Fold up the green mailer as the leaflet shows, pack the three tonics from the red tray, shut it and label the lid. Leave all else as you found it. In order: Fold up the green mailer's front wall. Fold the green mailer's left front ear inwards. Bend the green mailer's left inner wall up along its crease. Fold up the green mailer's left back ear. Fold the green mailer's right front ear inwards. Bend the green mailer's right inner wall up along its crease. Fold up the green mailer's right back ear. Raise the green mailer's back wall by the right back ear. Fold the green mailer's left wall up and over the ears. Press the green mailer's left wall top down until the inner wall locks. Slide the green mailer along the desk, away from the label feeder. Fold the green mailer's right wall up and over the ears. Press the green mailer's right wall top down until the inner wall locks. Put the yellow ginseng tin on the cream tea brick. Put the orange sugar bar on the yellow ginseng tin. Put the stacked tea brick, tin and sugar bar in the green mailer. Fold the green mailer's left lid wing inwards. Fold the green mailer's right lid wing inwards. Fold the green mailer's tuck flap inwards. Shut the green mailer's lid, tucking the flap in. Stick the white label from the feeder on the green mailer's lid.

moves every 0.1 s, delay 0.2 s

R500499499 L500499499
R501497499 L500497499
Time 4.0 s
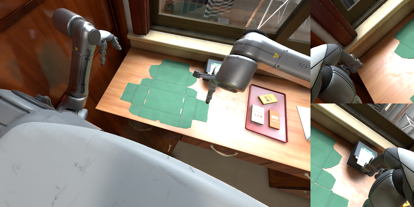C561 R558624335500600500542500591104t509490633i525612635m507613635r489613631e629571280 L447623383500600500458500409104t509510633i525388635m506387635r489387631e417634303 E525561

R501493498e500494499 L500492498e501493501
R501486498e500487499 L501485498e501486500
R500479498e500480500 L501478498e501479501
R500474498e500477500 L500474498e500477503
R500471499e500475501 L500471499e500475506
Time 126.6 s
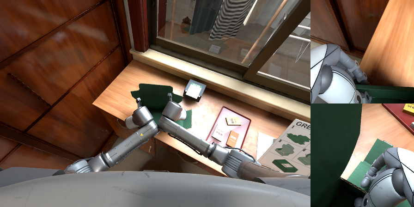C559 R529698352465588533594533510013t516530622i518570623m507547575r489543567e580644267 L473700341525586545589462524009t516463633i523443632m508433634r488431629e432648257 E502558

R504459492m500500502r500500502e508497503 Lt500461479i497511495
R503462493e505497503 Lt500461479i497511496
R502477496m500500501 Lt499461479
Lt499461479i498512495
R500499500 Lt499461479
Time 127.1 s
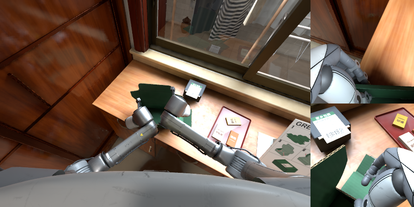C559 R531680349465588533594534510015t516529622i518573623m507547580r489544571e583643267 L473701341525586545589462524008t517462633i524442633m508433634r488431629e431648257 E502558

Lt499461479
Ri500500501 Lt499461479
Rt499497504i499506506m500500506r500499502 Lt499461479
Rt497485511i501519512m499504524r500498516 Lt498461479
Rt494471512i502532511m498528546r498512543 Lt498461479
Rt494467507i506530505m499554548r497545557 Lt498461479
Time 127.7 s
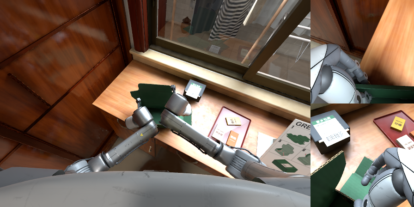C559 R531679349465588533594533510030t514521630i518586633m506547596r489541581e583643268 L473701341525586545589462524008t517462633i524443633m508433634r488431629e431648257 E502558

Rt496476500i506516500m500554529r499570542 Lt498461479
Rt498488498i505508498m502536509r500550519 Lt498461479
Rt499494498m501520500r502525501 Lt498461479
Rr501511498 Lt497461479
Lt497461479
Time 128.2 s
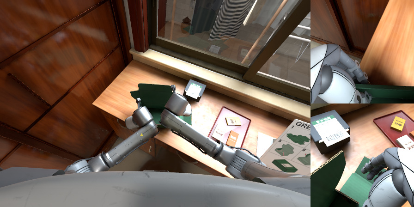C559 R531679349465588533594533510102t509491633i525611635m506607635r488604633e583643268 L473701341525586545589462524008t517462633i524443633m508433634r488431629e431648257 E502558

Lt497461479
R500498499500496499500t501505501i500495501m500497500r500497500 Lt497461479
R498492498501482492500t501509501i500492501m500494500r500494500 Lt497461479
R497485497502468484500e528485520 Lt497461479
R496482495502461480500t501506500i500495500m500494500r500495500e533479526 Lt496461479
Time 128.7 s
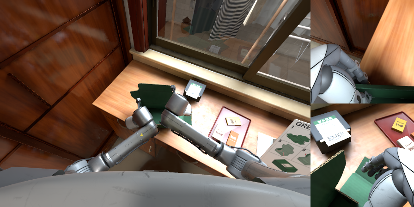C559 R531678349466589530594529520099t509494634i525608635m506610635r488609631e586642269 L473701341525586545589462524008t517462633i524443633m508433634r488431629e432648257 E502558

R496482495502460480500t501505500i500496500m500494500r500494500e533476527 Lt496461479
R495482495501460481500t501505500i500495500m500495500r500494500e531474526 Lt496461479
R495483495501460481500t501506500i500495500m500495500r500495500e530472526 Lt496461479
R495483494501460481500t501506500i500495500m500495500r500494500e528469527 Lt496461479
R494483494502459482500t501505500i500495500m500495500r500494500e527467526 Lt495461479
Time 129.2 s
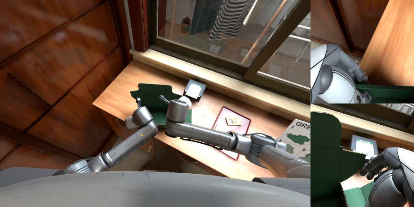C559 R529669346485598515561497579081t511503634i525599635m506601635r488601631e601630283 L473701341525586545589462524008t517462633i524443633m508433634r488432629e431648257 E502558

R493485496503458485500t501505500i500495500m500495500r500495500e529465522 Lt495461479
R491490498505458490500t501505500i500495500m500495500r500495500e531464516 Lt495461479
R489495501506457496500t501505500i500495500m500495500r500495500e535462509 Lt495461479
R487498504507456501500t501505500i500495500m500495500r500495500e536462503 Lt495461479
R487499505507456504500t501505500i500495500m500495500r500495500e532462502 Lt495461479
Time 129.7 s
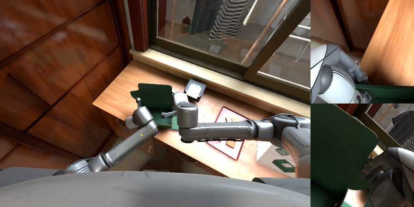C559 R526663345498598519489481598065t512511634i525592635m506594635r488593631e616612293 L473700341525586545589462524008t517462633i524443633m508433634r488432629e431648257 E502558

R485501505507456505500i500495500m500495500r500495500e525468502 L501504500501501500500t495461479i498511495
R479505507507458507500t501504500i500495500m500495500r500495500e512482502 L501504500501502502500t495461479
R472510509507460510500t501503500i500495500m500495500r500495500e497503501 L501504500502504504500t495461479
R462518512507464513500t501504500i500495500m500495500r500495500e481529495 L501504500502505505500t495461479r502504500
R455525513507467515500i500495500m500495500r500495500 L501504500502505506500t495462479i498512495
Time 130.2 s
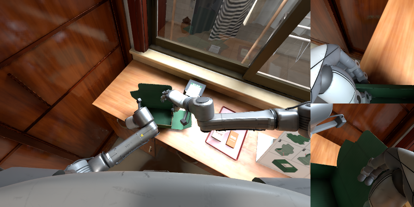C559 R514666348474594522428466560052t513517634i525584635m506586635r488585631e624600295 L473701341523586545591465521007t517461633i524442632m508433634r488432629e431648258 E502558

R452527513507470515500t500503500i500495500m500495500r500495500 L501503501502505506500t495462479m498512496
R450526512506474514500t500503500i500495500m500495500r500495500 L500503501502505506500t495462479r502504500
R447523511503485509500t500503500i500495500m500495500r500495500 L500504501502505506500t494462479e497498508
R448520508t500503500i500495500m500495500r500495500 L500504501502505507500t494463480
R461515505500500500500t500503500i500495500m500495500r500495500 L500503501502505507500t494463480r502504499
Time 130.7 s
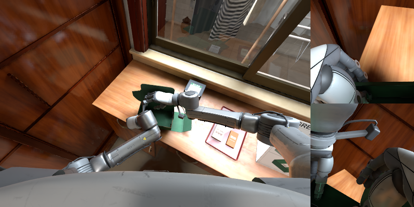C559 R489678354446583512419444517040t514522634i525576635m506578635r488577631e599621296 L473701341516588545596476512006t517460632i525442633m506434634r488434629e430648260 E502558

R478509502t501503500i500495500m500495500r500495500 L499503500502505506500t494463480
R491505501t500503500i500495500m500495500r500495500 Lt494464480i497514493
R497503500t501504500i500495500m500495500r500495500 L500503500t494463480i497517493m500513495
R499502499i500495500m500495500r500495500 Lt494463480i497518492
R499502499t501504501i500494500m500495500r500495500 Lt494463480r502503500
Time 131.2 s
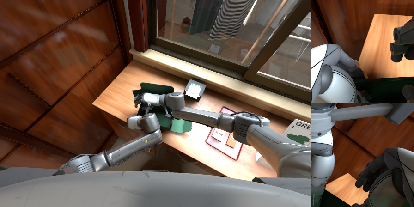C559 R478684356445583511419444516028t515526634i525568636m506570635r488569631e587625298 L473701342512588546598484506005t517459632i524441633m506435635r488435629e430647262 E502558

R499503499i500494500m500495500r500495500 Lt494463480
R499503500t501504500i500494500m500495500r500495500 Lt494463480
R500503500t501506500i500494500m500495500r500495500 Lt494463480
R500502500t501506500i500494500m500495500r500495500 Lt494463480
R499502499t501505500i500495499m500495500r500495500 Lt494463480
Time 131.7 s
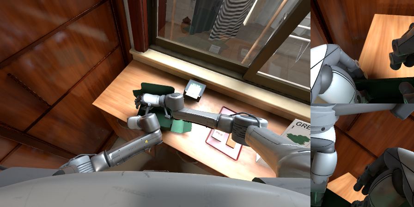C559 R478685356445583511419444517014t515532634i525560636m506563635r488562631e586626297 L473701342512588546598484506005t517459632i525441633m507435635r488436629e430647262 E502558

R499503499t501505500m500495500r500495500 Lt494463480
R499503499t501505500i500498500m500495500 Lt494463480
R499502500t501505500 Lt494463480
R499502500t501505500 Lt494463480
R499502500t501505500 Lt494463480
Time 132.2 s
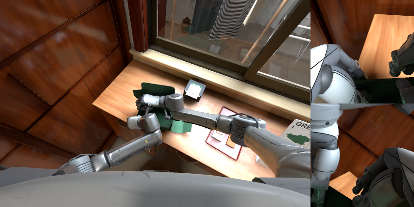C559 R477687356445583511419444517000t517540634i525555636m506555635r488555631e585627297 L473701342512588546598484506005t517459632i525441633m507435635r488435629e430647262 E502558

Rt501505500 Lt494463480
Rt500506498i499497498m500498499 Lt494463480
Rt502520492i497489495m500494497 Lt494463480
R500500499t502520491i497488494 Lt494463480
Rt501513495i498492496m500497498 Lt494463480
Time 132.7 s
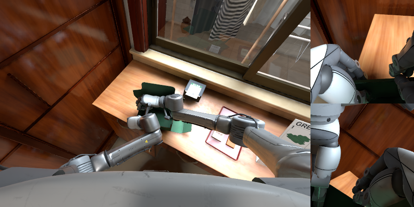C559 R477687356445583511419444517000t518545634i525555635m506554635r488555631e585627296 L473701342512588546598484506005t517459632i525441633m507435635r488435629e431647262 E502558

Rt500502499i500497499m500501500 Lt494463480
Rt500500499i500498499 Lt494463480
R499500499 Lt494463480
Rt500501499i500498499 Lt494463480
Lt494463480
R500499499 Lt494463480m499513494
Lt494463480
R501502500500503500500i499498500 Lt494463481
R503507500500507500500 Lt494463481m498513494r502502500
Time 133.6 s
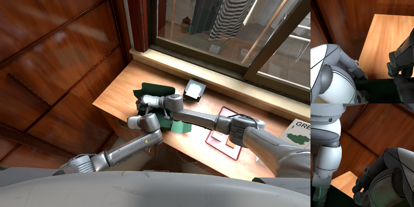C559 R477687355446583512419444517000t518544633i525555635m506554634r488555631e585627296 L473701342512588546598484506005t517459632i525442633m508435635r488435629e431647262 E502558

R504509499500507500500 Lt494463480
R504510499500505500500t502512497i498491497m500497499 Lt494463480
R503510499t501505499i499493498m500497500r500496500 Lt494463480
R504512499 Lt494463480
R504514499t500503499i498492497 Lt494463480
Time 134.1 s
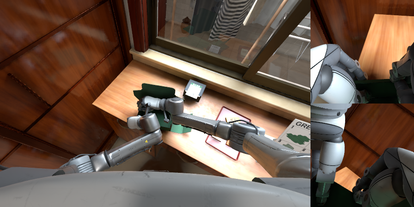C559 R479690356446582516421443523000t518547633i525556636m507556635r488555631e585631291 L473701342512588546598484506004t517459632i525442633m506435635r488436629e430647263 E502558

R504517499t500503499 Lt494463480
R504519499t500504499 Lt494463480
R504521499t500503499 Lt494463480
R504520499 Lt494463480
Rt499501500 Lt494463480
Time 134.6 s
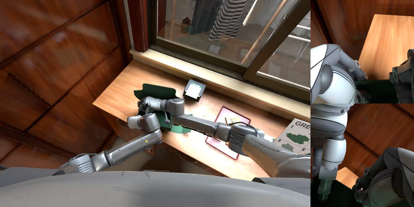C559 R479691357445581517422442523000t518549632i526559637m507560637r488551631e584632291 L473701343512588546598484506004t517459632i525442633m506435635r488436629e431647263 E502558

Rt499501500 Lt494463480
Rt499501500 Lt494463480
Rt499501500 Lt494463480
Rt499500500 L499504501t492470485i498513494m500510495r502500501
Rt499500500 L499505500t491477490i498509497m500508497r501499501
Rt499500500 L499506500t492481493i499506498m500506498r501498502
L499506501t492484495i498504499m499505498
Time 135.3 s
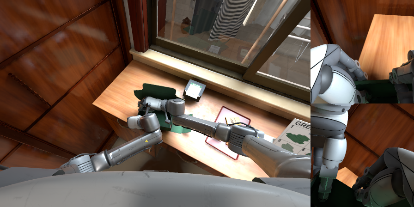C559 R480691357444581517422442523000t519550633i526560637m507561637r488551631e584632291 L473701343511588546598484506005t517460633i525442634m507436635r489436629e431647264 E502558

L499507501t493486495i499504498r501497502
L500508501t494488496i499503499m499504498
L500508501t494489496
Lt494490497i499502499m499503499r500497502
Lt495491497r500498501
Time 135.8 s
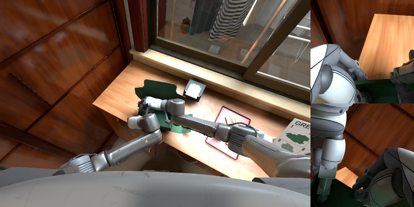C559 R480691357444581517422442523000t519550633i526560637m507561637r488551631e584632291 L473702343512588546598484506006t517460633i525441634m507435634r489435630e431647264 E502558

Lt495492497r499500500
L500504501500500500500t495492498
R502515499 Lt496480493i499509497m500507498r500502499
R502510499 Lt499469486i498515494m500510496r500503499
R501504499 L500502501t498485494i499507497m500505498r500501500
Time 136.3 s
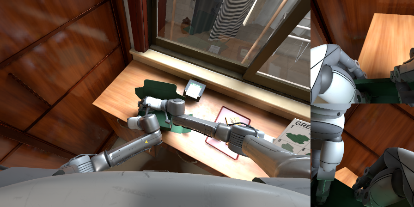C559 R480691357444581517422442523000t519550633i526560637m507561637r488551631e585632291 L473702343512588547599484506006t517461633i524441633m506435634r489434630e431647263 E502558

R501499500 L500499501t500501500i500499500m499500500r500499500
R502493499t500502499 L500496501t500502500i499498500m499499500r500498500
R504485498t500502499 L500494500t500501500m500498500
R503484498t500503499 L500493499t500500499i500498500r500498500
Rt500505498i498495497m500498498r500504500 L500493498t500500499i500498500m500498500r500497500
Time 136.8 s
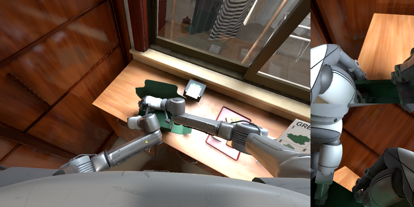C559 R481687355447583516421444524000t518546634i525555636m506554636r488551631e589629291 L474701341512588546598484506011t516464634i524440634m506434635r489433630e431647261 E502558

Rt500506498i498494498 L499493498t499504500i500493500m500495500r500494501
Rt500508497i498494497 L499493499t499507500i500489501m500493500r500494501
Rt500508497i498492497m500497498 L499495500t499507500i501488501m500493500r500496501
Rt501509497 Lt499506500i501493501m500495500
Rt500505498i499494497m500498499 Li500498501
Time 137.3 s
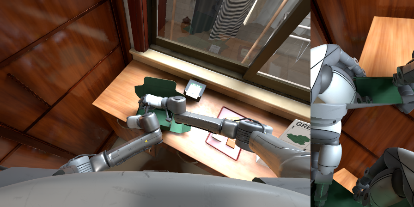C559 R481685355447583516420444524000t518547633i525556636m507554635r488555631e590628292 L473697341512588546598484506031t515473634i525427635m507424635r489426631e430647261 E502558

Rt500499500i500497499m500499500 Lt500498500r500501500
Lt501485498i499506499m500505499r500503500
Lt502478495i499510497m500507498
Lt501484497i500506498
Lt501487496i500506498m499507498
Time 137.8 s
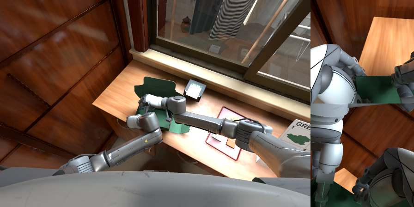C559 R481685355447583516421444524000t518545633i526556636m507554635r488555631e590628292 L473698342512588546598484506027t515469634i524429635m507423635r489428631e430647261 E502558

L499500499t500487496i500507498m499508498r500502500
Lt500488497i499506499
Lt500490498i499505499m500507499
Rt500502500 Lt500491498i499503499m500506499
R504496498t500501500i499498499m500501500r500501500 Lt500493499i500501500m500503500
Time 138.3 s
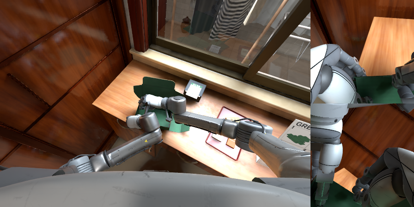C559 R481685355447583516421444524000t518545633i526556636m507554635r488555631e590628292 L473698341512588546598484506026t515469634i524430635m506424635r488430632e430647261 E502558

R520485495t497486503i502514503m500514503r500516504 Lt499495499i500499500
R537475492499501499500t493460503i504537504m502541504r500540504 Lt499497499m500502499
R546473488496508497500t492449500i502552500m500552501r500552500 Lt499498499i500499500
R547475484492516495500t494458497i498541497m499539498 Lt499498499
R546477481489525492500i496523495m498520496 Lt499497499m500503499
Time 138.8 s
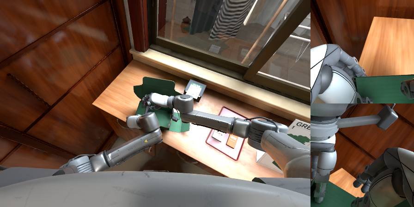C559 R494677352449585517421447529061t512512637i529589640m508590640r488591636e605622290 L473698341512588546598484506029t515471634i524428635m506423636r488430632e430647261 E502558

R544478481487530491500m499509498r500508498e544462497 Lt499495499i500501500m500504499
R544480481486532490500m500505498e536461502 Lt499492499i500502500
R541484482485532492500m500503499e526470500 Lt499491498i500503499m500505498
R531496485483531500500e515493487 Lt499492498
R520506489482530508500 Lt499494498m500504499r500502500
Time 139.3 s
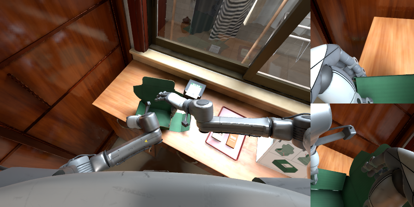C559 R518667344471594516442469576104t509490633i525612635m507612635r488613632e627605287 L473698342512588546598484506027t515470634i524429635m507424635r488430632e430647261 E502558

R515513490482530513500 Lt499496499i500501500
R513514491482531514500 Lt499496499m500504499
R511515492483530514500e495524472 Lt499494499
R507517493485528514500e491524474 Lt499494499
R499523498488524516500 Lt499495499r500500499
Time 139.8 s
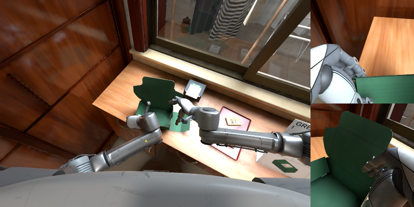C559 R526672339457590504495493600104t509490633i525612635m506612635r488613632e628614273 L473698342512588546598484506027t515470634i525429635m507424635r488431632e430647261 E502558

R493525501492519515500 Lt498495499m500504499
R493517501496510509500 Lt498496499i500499500m500502499
R496506500499504503500 Lt498497499
Lt498496499
Lt498496499i500501500m500504499
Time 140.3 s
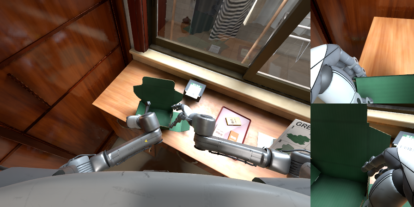C559 R525681339441581506522509597104t509490633i525612635m506612635r488613632e622625263 L473698342512588546598484506028t515470634i525428635m507424635r488430631e430647261 E502558

Lt498495499
Lt498494499i500502500m500505499
R498499499 Lt498494499
R498498500 Lt498495499
Lt498496499i500501500m500503500
Lt498497499i500499500m500502500
Lt498497499
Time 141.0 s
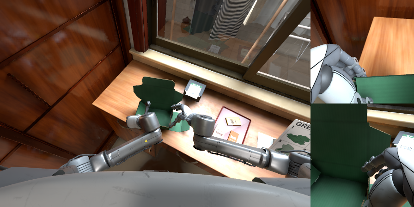C559 R525680339441581506522509597104t509490633i525612635m506612635r488613632e621625263 L473698342512588547598484506027t515470634i525429635m507424635r488430631e430647261 E502558

Lt499498499
Lt499498500
R498505502500499500500 Lt499498500
R496513506499498501500 Lt499496500m500504499
R496516507499498501500 Lt499496499m500503499
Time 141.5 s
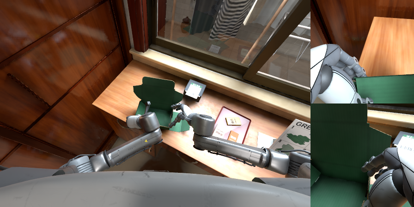C559 R525681339441581506522508597104t509490633i525612635m506612635r488613632e621625263 L473698342512588546598484506029t515471634i525428635m507424636r488430631e430647261 E502558

R498513503 Lt499497499r500501500
R499509498e498501501 Lt499498499
R499506494e499501500 Lt499498499
R499504493e498503496 Lt499498500
R498504493501500499500 Lt499497500
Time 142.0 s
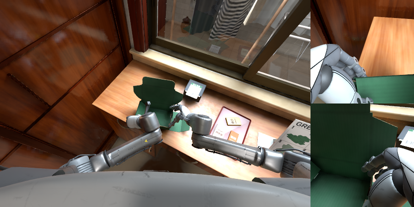C559 R523687341440580504520510598104t509490633i525612635m507613635r488613632e619627264 L473698342512588546598484506029t515471634i525428635m507424636r488430631e430647261 E502558

R497502494502501499500 Lt499495499i500501500m499504499
R497502494 Lt500495499m499503499
R497503495503503499500 Lt499496499
R496504497507506498500r501499500 Lt499498499
R495505497509507498500 Lt499498499i500499500m500502499
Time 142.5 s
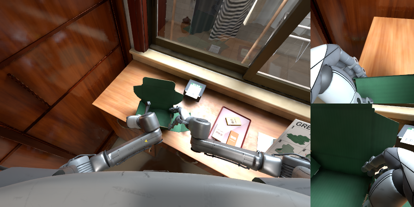C559 R523689338441581507521507598104t509490633i525612635m507613635r488614631e617630259 L473698342512588546598484506028t515471634i525429635m506424636r488431631e430647261 E502558

R495505497509507498500m499500500 Lt499498500
R495505498509507497500e477517478 Lt499498500
R495505499510508497500t500502501i500499501m499499501r500498500e476516479 Lt500495499i500501500m500504499
R496504499508506498500t501506501i500493501m499496500r500495500 Lt500495499
R498502501t501507501m500495500r500495500 Lt499496499m500503499
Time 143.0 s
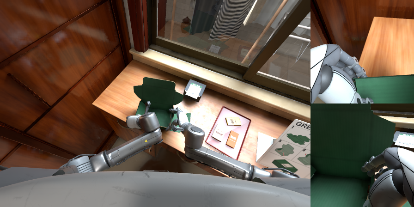C559 R521691338447581526532491594104t509490633i525612635m507612635r489614631e606639247 L473698342512588546598484506029t515471634i525428635m506424635r488431631e430647262 E502558

R500501502501501500500t500499500r500494500 L500499499t499497499
R501500503501501500500t500498500i500501500m500501500r500495500 Lt499498499i500499500
R501499502t500516503i499491501m500495500r500497500 Lt499499500m500502500
R500499502t501538503i499479502m500489501 Lt499499500
Rt502551499i499472501m500485500 Lt499496500i500501500m500503499
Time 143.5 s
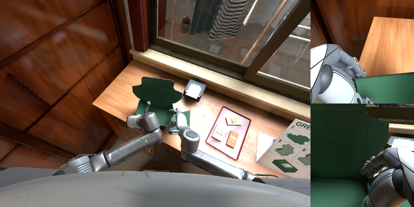C559 R521693340449580533536485592099t509492634i525606636m507608635r488607631e603641245 L473698342512588546598484506028t515471634i525428635m506425635r488431631e430647261 E502558

Rt501538494i499480499m500488499 Lt499496499
Rt498514495i500492498r500491500 Lt499497499i500501500
Rt498486499i501497499m500483500r500475500 Lt499498499m500501500r500501500
Rt496476500i501503499m500488500r500480500 Lt499499500
Rt497480501i501506500m500494501 Lt499499500m500500501
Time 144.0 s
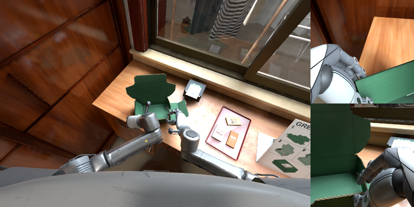C559 R521693340449580533536485592028t517540633i524578636m507592635r489601631e603641245 L473698342512588546598484506027t515470634i525427635m506426635r488431631e430647261 E502558

Rt498486500i500511500m500505500r500502500 Lt499499500i500501500
Rt498490501i500515500m500510500r500507500 Lt499499500
Rt498490500i500518499m500513499r500510500
R501500500t498489500i500519499m500515499r500511500 Li500501500m500500499
Rt498489499i500511499r500511500
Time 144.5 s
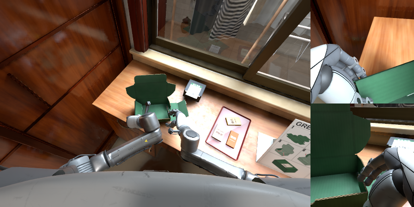C559 R521692340449580533536485592060t512513634i525590636m506589636r488589631e603641245 L473698342512588546598484506027t515470634i525427635m506426636r488432631e430647262 E502558

R500499499t498489499i500506500m500509500r500511500
Rr500508500
Ri500501501
Li500500499
Rt500499500i500501500
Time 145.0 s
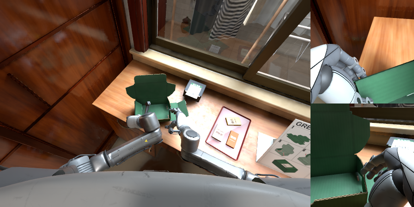C559 R521693340449580533536485592091t510498633i525605635m507605635r488605631e603641245 L473698342512588546598484506027t515470634i525427636m506426635r488432631e430647262 E502558

Rt499494500i500508497m500503499r500501500
Rt497482496i500521490m500514494r500509497
Rt497472489i500530483m500524488r500518492
Rt497471483i500527481m500531481r500527485 Li500501501
Rt498480485i500518485m500521485r501526483
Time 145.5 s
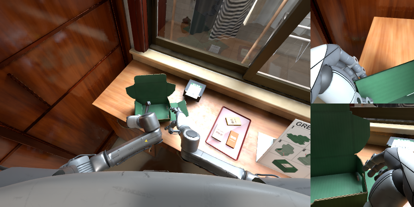C559 R521693340449580533536485592104t508481630i525624627m507618630r488614629e603641245 L473698342512588546598484506028t515470634i525427635m506426635r488432631e430647262 E502558

Rm500513490
Rm500506495r500509492
Rm500504497r500505495
R501499501500499501500
R508497507499492505500r500502498
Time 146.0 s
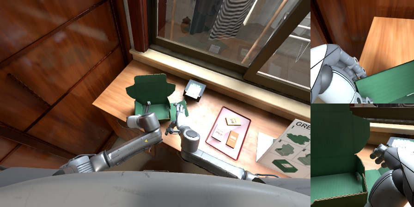C559 R521693340449580533536485592104t506461615i525642612m507642613r489641610e603641245 L473698342512588546598484506028t515470634i525427636m506426635r488432631e430647262 E502558

R516494513498484509500
R520493516498480511500
R521493517497479512500
R519492516497480512500
R518493518497481512500
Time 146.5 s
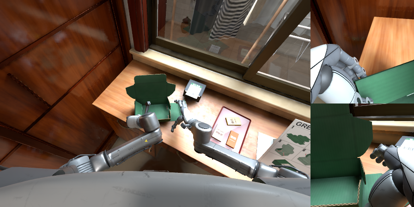C559 R527690346432572515513492599104t506461615i525642612m507643612r489643608e616632254 L473698342512588546598484506028t515470634i525427636m506426635r488432631e430647261 E502558

R512500522497487512500
R506507527496492511500
R501512529496495511500
R498513528497497510500
R489513516498499508500
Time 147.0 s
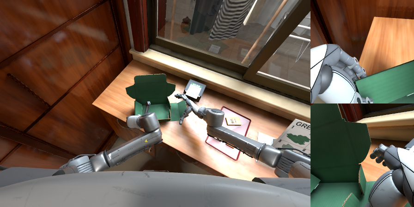C559 R532691358417556494492499600104t506461615i525642612m507643612r489643608e614629267 L473698342512588546598484506028t515470634i525427636m506426635r488432631e430647261 E502558

R481512504499500505500
R478511497500500503500
R479509497e478512499
R482507497
R483506497500500500500
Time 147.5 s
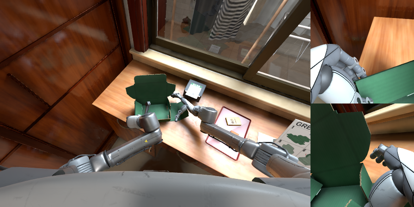C559 R524697361412547492490500600104t506461615i525642612m507643612r489643608e601635271 L473698342512588547598484506028t515470634i525427636m506426635r488432631e430647261 E502558

R484504498
R486504498t500501500i500498502m500498502r500498502
R491502498t501505504i500495506m500494506r500495506
R495500498500501500500t501508507i500492508m500491508r500491508
Rt501510510i500489510m500489510r500489510 Lr501500500
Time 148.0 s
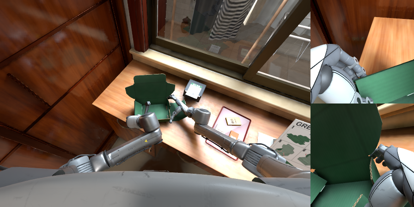C559 R517700360412547491490500599104t506461614i525640614m507641614r489641610e596637271 L473697342511588547599484506029t515470634i525426636m506424635r488431631e430647261 E502558

Rt501511509i500489509m500489509r500489509 Lm500502500
R497500499t501508507i500500499m500489509r500489509
Rt500506503i500496501m500500499r500496503
Rt500509506i499495502
Rt500509505 Lr499500500
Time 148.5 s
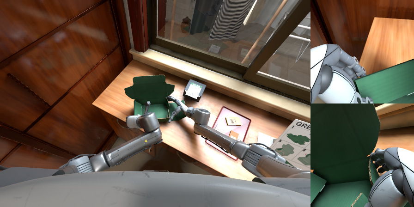C559 R517700361412547491490500600104t506466621i525634620m507628627r489626624e596637271 L473697342511588546599484506029t515470634i525425636m507424636r489431631e430647261 E502558

Rt500509505m500500499
Rt500508504
Rt499507504
Rt499507503
R497499498t499507503
